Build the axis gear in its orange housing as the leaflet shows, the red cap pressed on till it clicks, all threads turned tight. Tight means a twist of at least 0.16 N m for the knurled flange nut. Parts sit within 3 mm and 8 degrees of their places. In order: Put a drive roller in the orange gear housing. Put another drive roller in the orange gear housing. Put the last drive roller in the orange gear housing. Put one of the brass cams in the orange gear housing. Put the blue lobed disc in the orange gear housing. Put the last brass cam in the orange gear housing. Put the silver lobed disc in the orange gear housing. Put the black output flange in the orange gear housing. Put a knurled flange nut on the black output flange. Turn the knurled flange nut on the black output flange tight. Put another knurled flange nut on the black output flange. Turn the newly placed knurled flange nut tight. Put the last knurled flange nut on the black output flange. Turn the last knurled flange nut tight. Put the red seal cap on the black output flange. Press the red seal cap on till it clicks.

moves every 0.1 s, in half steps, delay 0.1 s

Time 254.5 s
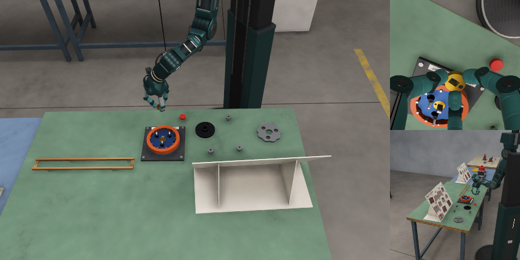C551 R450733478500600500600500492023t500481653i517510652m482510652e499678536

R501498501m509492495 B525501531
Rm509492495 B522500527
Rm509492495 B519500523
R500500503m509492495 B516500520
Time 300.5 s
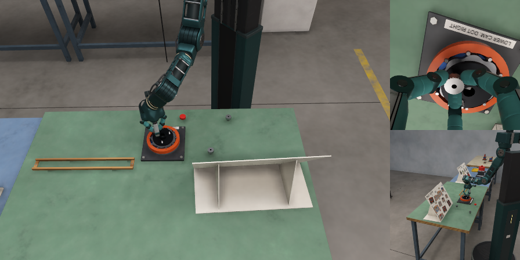C551 R447742453500600500594500465018t500482652i515509652m485509652e485673509

R499498499501614499500
R499498499501614499500
R500498500500616497500
R499498501499616499500
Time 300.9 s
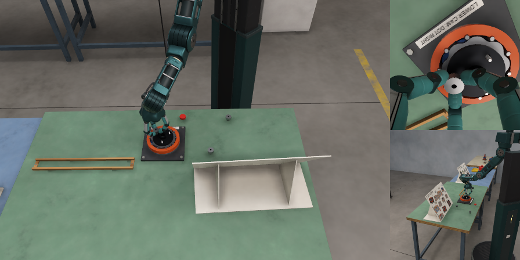C551 R447742453499600500535500406018t500482652i515508652m485509652e477662494

R499498501499616499500
R499498501500616497500
R500498500500616497500
R501498501499616499500
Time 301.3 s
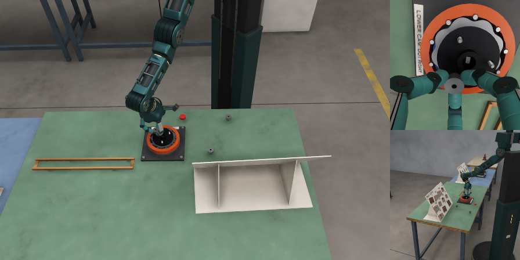C551 R447742453499600500451500413018t500482652i515508652m485509652e467652488

R501498501497616500500
R501498501497616500500
R501498501499616499500
R501498501499616499500
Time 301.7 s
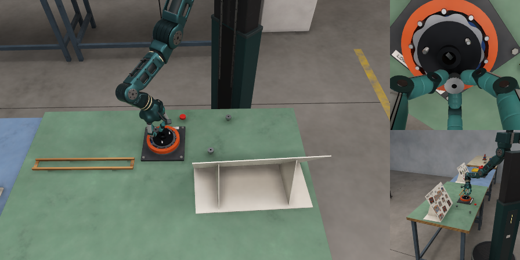C551 R447742453499600501402499481018t500482652i515509652m485509652e466662500

R501498501497616500500
R503498500496616501500
R501498499497616503500
R501498499499616501500
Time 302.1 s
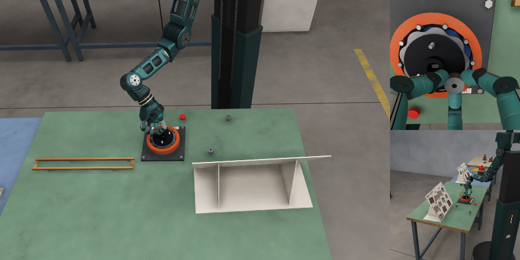C551 R447742454500600501421499562018t500482652i515509652m485508652e474672515

R501498499499614501500
R501498499497610503500t500514493i485490491m514490492
R501496499497594503500
R501496499497572503500i485490492m514490492
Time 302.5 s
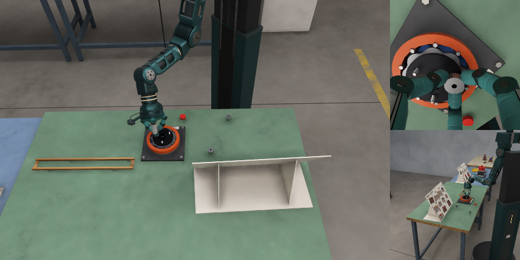C551 R447742454501600502494498600018t500482652i515509652m485508652e483678524

R500496497497542503500i485490492m514490492
R500496497497516503500i485490492m514490492
Ri485490491m514490491
Rt500512494i487491492m513491492
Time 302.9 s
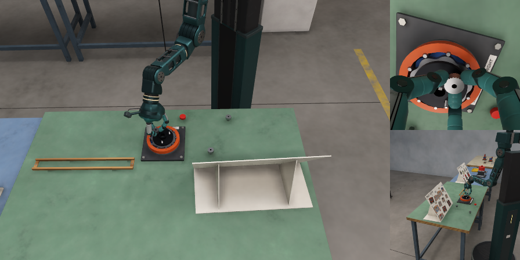C551 R447742454501600500528499596018t500482652i515509652m485508652e486679526

Rt500510495i488492494m511492494
R500496497499492501500t500504498i495497498m504497498
R500496497499482501500t500499500i501500500m499500500
R500498497500458500500t500499500
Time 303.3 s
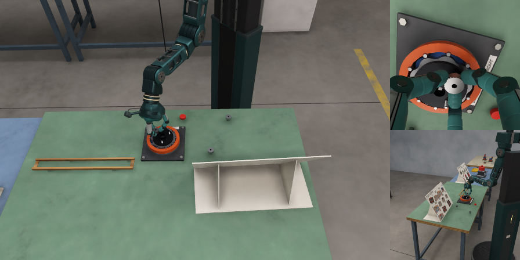C551 R447742454500600500526500596019t500482652i515509653m485509652e487679527

R500498500500432500500t500498500i501501500m499501500
R499500501500408500500t500498500i501501500m498501500
R500502500500392500500t500496500i504502499m496502500
R499500499500384500500t500496500m496502500
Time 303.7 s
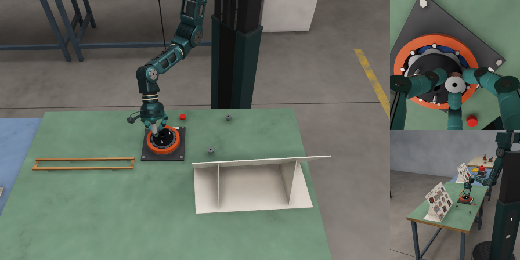C551 R448742454500600501480499598024t500479653i517510653m483510652e483678524

R499500499501384499500t500497500
R499500499501384499500m498501500
R497500500501384499500
R499498499501384499500
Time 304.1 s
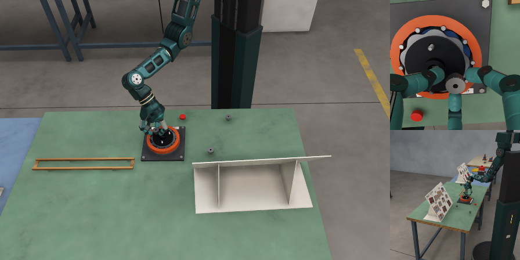C551 R447742453499600500412499548031t500475652i521512652m480512652e472671513

R500500500501384499500
R500500500500384500500
R501498501500384500500
R501498499501384501500
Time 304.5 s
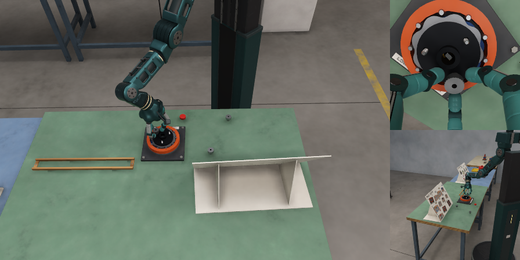C551 R447742453500600499407500463032t500476652i521512652m479512652e465659498

R501498499501384501500
R501498499501384501500
R500500500501384501500
R500502500500384503500
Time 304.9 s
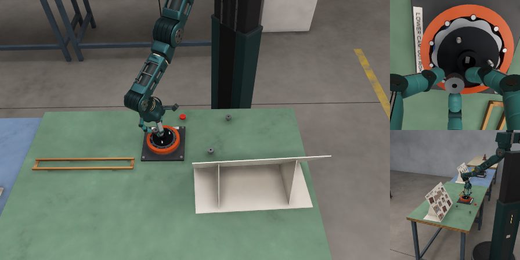C551 R447742453501600500468500405032t500476652i521512652m479512652e468653488

R501502501499384501500
R501500501499384501500
R500500500500384503500
R500500500500384503500
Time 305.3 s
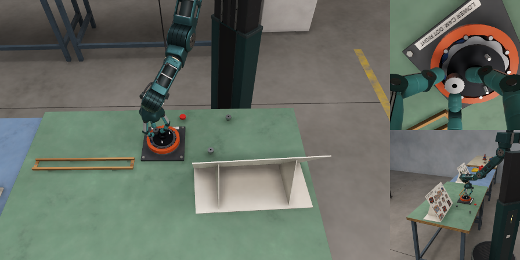C551 R447742453501600500552499414032t500476652i521512652m479512652e479664497

R500502500499384501500
R500502500497384500500
R501500501497382500500
R501500501497386500500
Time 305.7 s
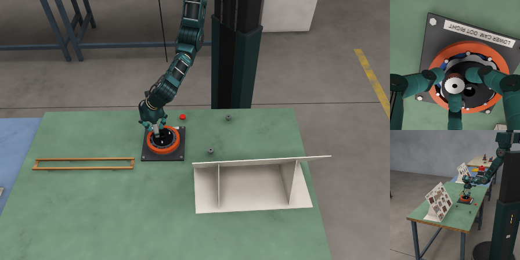C551 R447742453501600501599499484032t500476652i521512652m479512652e486674512

R500500500497390500500
R499500499497404500500
R499500499496426501500
R499500499496456501500
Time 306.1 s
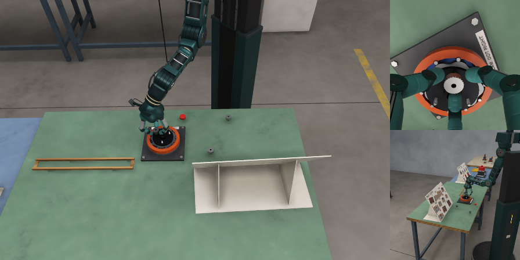C551 R447742454500600501580499560032t500476652i521512652m479512652e488679523

hold
R500500500500496500500
hold
hold
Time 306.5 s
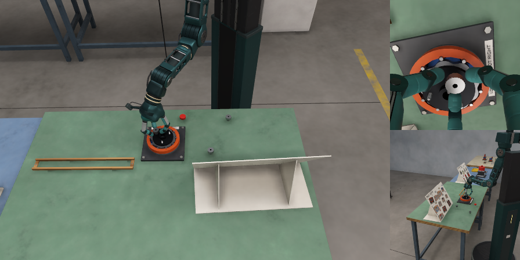C551 R447742453500600500566500575032t500476652i521512652m479512652e488679526

R500500500499502499500t500501500i499499500m501499500
R500500500500506500500t500505500i496498500m504498500
R501500501500508500500
R503500500500510500500t500505500i496498500m504498500
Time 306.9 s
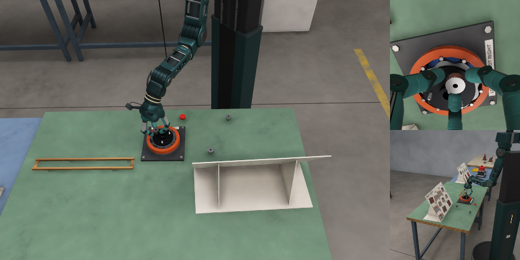C551 R447742453500600500567500574030t500477652i520512652m480511652e488679525

R500500500500516500500t500505500i496498500m504498500
R500500500501526499500t500499500i496498500m504498500
R500500500501544499500t500499500i500500499m504497500
R500500500500566500500t500505498i494497497m506497497
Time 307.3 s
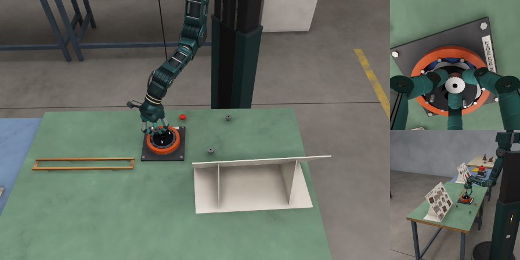C551 R447742453500600500576500565021t500481653i517510653m484509653e488679524

R500500500500588500500t500511495i488493493m511493493
R499500499500606500500t500515493i484491491m516491489
R499500499501614501500i486492492m516491490
R499498499501616501500
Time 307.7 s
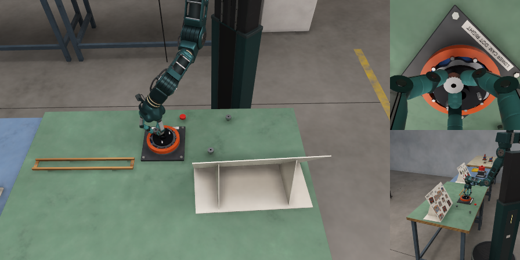C551 R448742454501600500600499508018t500481652i514508651m485508652e487676517

R499498499500616500500m515491492
R499498499501614499500
R497498500501616499500
R499498501501616499500
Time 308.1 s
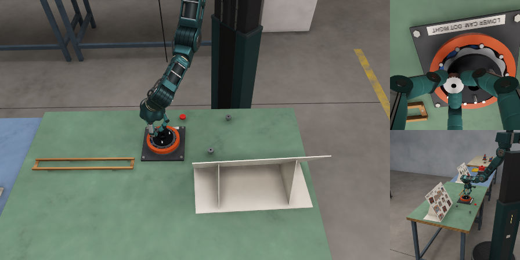C551 R448742453500600500571500429018t500481652i514508651m486508652e482668501

R499498501500616500500
R499498501499614499500
R500498503500616497500
R500498503500616497500
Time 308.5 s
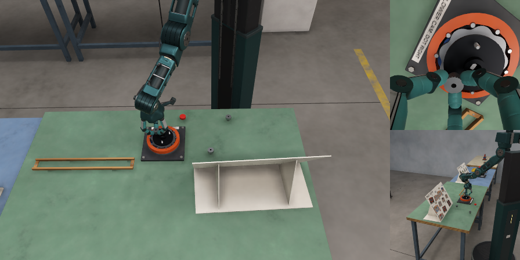C551 R447742453499600500492500400018t500481652i514508651m486508652e472656490

R500498503499616499500
R501498501499616499500
R501498501499616499500
R501498501499616499500
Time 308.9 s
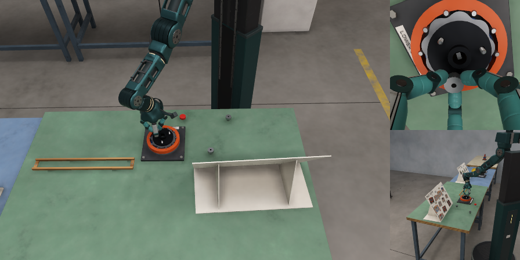C551 R447742453499600501419500441018t500481652i514508651m486508652e465655493

R501498501497616500500
R503498500496616501500
R503498500496616501500
R503498500496616501500
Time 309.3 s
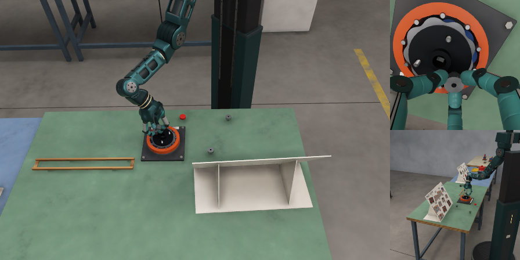C551 R447742454499600502403499523018t500481652i514508651m486508652e469667507

R501498499496616501500
R501498499496616501500
R501498499496614501500
R501498499497610503500
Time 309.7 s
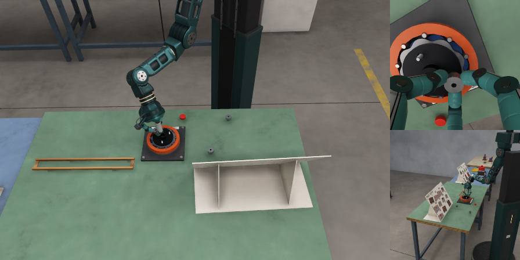C551 R447742454501600502454499589018t500481652i514508651m486508652e479676520

R501498499497594503500
R500496497497572503500
R500496497497542503500
hold
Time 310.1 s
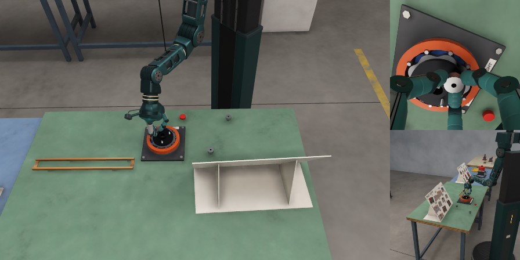C551 R447742454501600501522499598018t500481652i514508651m486508652e486679526

Rt500510496i491496496m509493495
R500496497499500501500t500511495i490495495m510493494
Rt500512495i488494494m512492493
Rt500511496i489495495m510493494
R500498497499494501500t500504498i496498498m504497498
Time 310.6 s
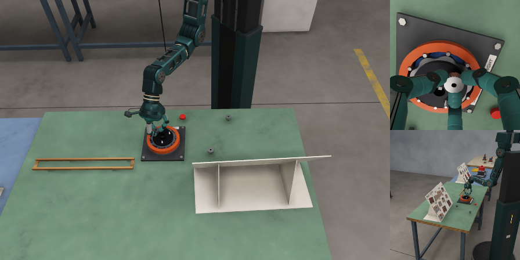C551 R447742454500600500528500596018t500481652i515508651m486508652e487679527

R500498497499482501500t500499500i501500500m499500500
R500498497500458500500t500498500
R499498499501432499500t500498500i501501500m498501500
R499500499500408500500t500498500i501501500m498501500
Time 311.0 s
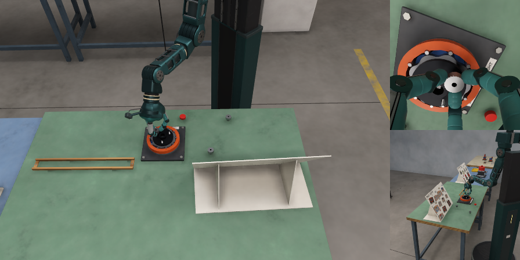C551 R448742454500600500513500599022t500480653i517510652m484509653e486679526

R499502499500392500500t500497500i502501500m497502500
R499500499500384500500i503501499
R500500500500384497500i501501499
R500500500501384499500
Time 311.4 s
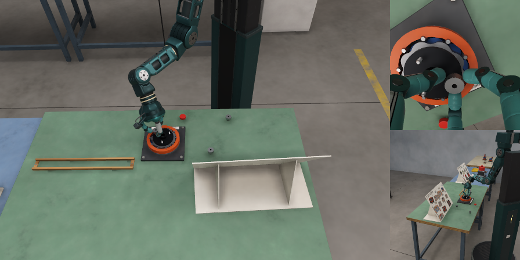C551 R447742453499600500440499580027t500477653i518511652m481511653e477675519

R500500500501384499500
R500500500501384499500i500500501m498501500
R500500500500384500500i501500501
R500500500500384500500
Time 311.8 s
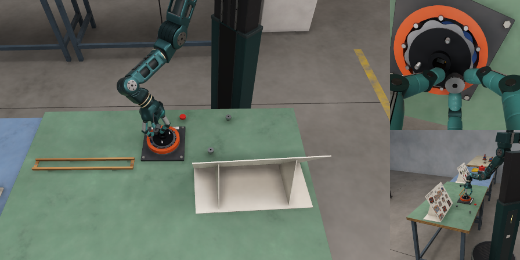C551 R447742453500600500400500506028t500476653i519511651m481511653e468666505

R500500500501384501500
R501498499501384501500i501501500
R501498499501384501500
R500498500501384501500
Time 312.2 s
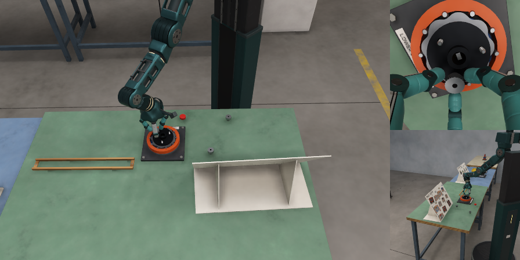C551 R447742453500600499431500427030t500476653i520511652m479512653e465654491

R500500500501384501500
R501500499501384501500
R501500499499384501500
R500500500499384501500
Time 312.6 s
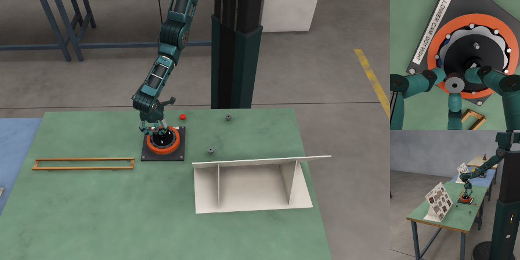C551 R447742453501600500511500401031t500476653i520512652m479512653e474657491

R500502500499384501500
R500502500499384501500
R500500500499382501500
R500500500497384503500
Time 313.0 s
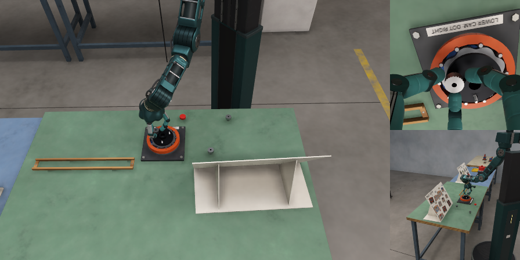C551 R447742453501600501583499444031t500476653i521512652m479512653e483670504

R501500501496384501500
R501500501497384500500
R500500500497390500500
R499500499497406500500
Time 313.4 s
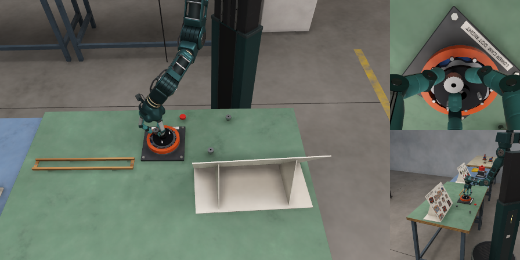C551 R448742454501600501596499528031t500476653i521512652m479512653e488677519

R499500499497426500500
R499500499497456500500
R499500499497482500500
hold
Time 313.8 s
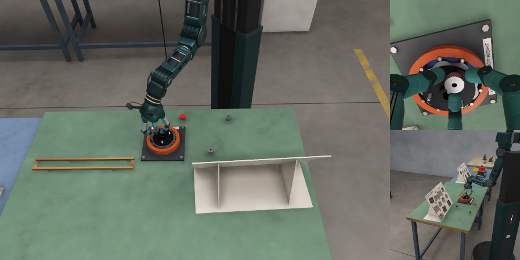C551 R447742453500600501567499574031t500476653i521512652m479512653e488679525

hold
R500500500500504500500t500502500i499500500m502499500
R500500500500506500500t500505500i496498500m505497500
R500500500500506500500t500505500
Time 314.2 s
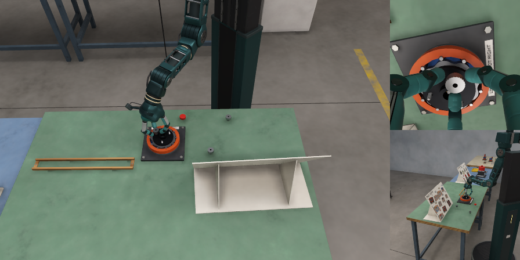C551 R447742453500600500567500575031t500476653i521512652m480512653e488679525

R501500501500508500500t500505500m505497500
R500500500500516500500t500505500i496498500m505497500
R500500500500526500500t500501499i496498500m501500499
R500500500500546500500t500503498i498499499m504498498
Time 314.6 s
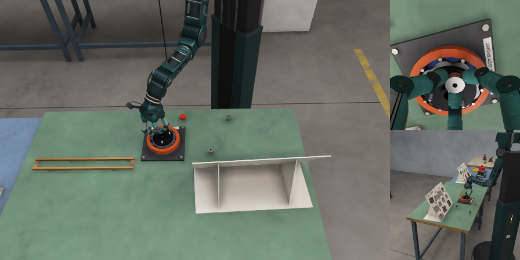C551 R447742453500600500572500569021t500481653i517510652m484509653e488679525

R500500500500566500500t500508496i492495495m510494494
R501500499500588500500t500514494i487492492m516491491
R501500499500606500500t500515493i485491491m518490490
R500498500500614500500i486492492
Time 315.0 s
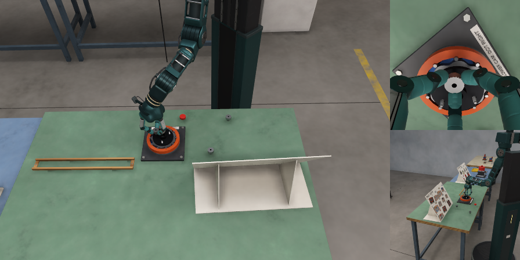C551 R447742454500600500596500528019t500482652i515509652m485509652e488678520

R500498500501616499500m516490491
R499498499501614499500
R500498500501616499500t500514494
R500498500500616500500
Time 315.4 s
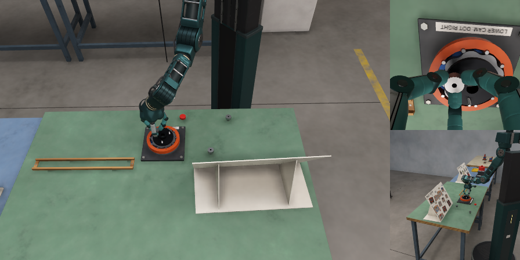C551 R447742453501600499584499446018t500482652i515509651m485508652e484671505

R500498500501614499500
R500498500501614499500
R500498500501614499500
R500498500501616499500
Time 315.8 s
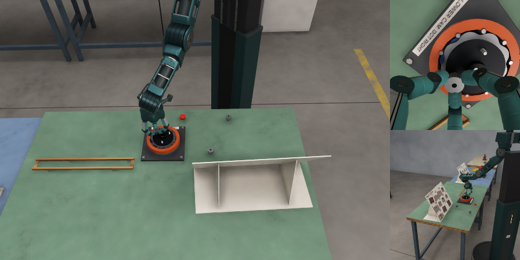C551 R447742453500600499514499401018t500482652i515509651m485508652e475659492

R500498500500616500500
R500498500500614500500
R501498501499614499500
R501498501499616499500i487492493m515490491
